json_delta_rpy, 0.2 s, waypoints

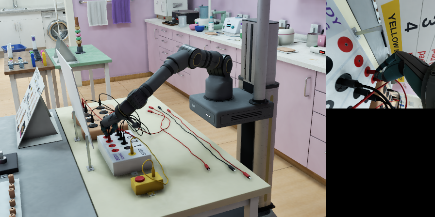R 643 137 856, -3 -51 -86, 99 -16 6, 0, tips 10 31 104, 14 46 106, 6 37 56. Base. Camera 919 1523 1456, -33 -88 -34, -93 36 -4

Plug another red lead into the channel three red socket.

{"arm": {"position": {"x": -0.1, "y": 0.3, "z": 1.0}, "rotation": {"roll": 0.0, "pitch": 0.1, "yaw": 0.0}, "grip": 0.08, "thumb": {"thumb_x": 2.0, "thumb_y": -6.6, "thumb_z": 0.5}, "index": {"index_x": -1.0, "index_y": 8.0, "index_z": 0.0}, "middle": {"middle_x": 0.0, "middle_y": -0.6, "middle_z": 5.7}}, "base": {"forward": 0.1, "left": 0.6, "turn_left": 0.0}}
